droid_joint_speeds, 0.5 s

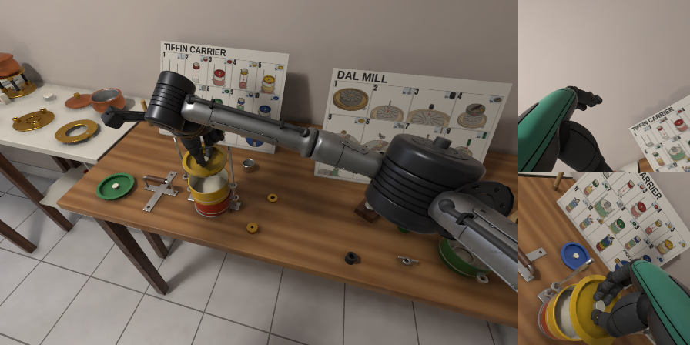R joints 76 0 -76 80 33 -92 69, 518 123 171, 0 -8 -100, 100 3 0, 11, tips 15 33 124, 24 57 125, 6 59 125, -10 42 56, -22 41 51. L joints 76 56 -26 102 60 -73 19, 577 296 527, 56 -10 -82, -81 15 -57, 96, tips 15 19 119, 21 -109 123, 4 -113 122, -12 -113 118, -28 -111 97. Torso joints 304. Base. Head 0 42. Camera 113 0 541, 70 0 -72, 0 -100 0

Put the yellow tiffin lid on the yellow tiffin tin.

[-0.06, 0.00, -0.06, -0.03, -0.05, 0.08, 0.03, 1.00, 0.000, 0.000, 0.000, 0.000, 0.000, 0.000, 0.000, 0.000, 0.000, 0.000, 0.000, 0.000, 0.000, 0.000, 0.000, 0.00, 0.00, 0.00, 0.00, 0.00, 0.00, 0.00, 0.00, 0.000, 0.000, 0.000, 0.000, 0.000, 0.000, 0.000, 0.000, 0.000, 0.000, 0.000, 0.000, 0.000, 0.000, 0.000, 0.000, 0.000, 0.000, 0.000, 0.00, 0.00]
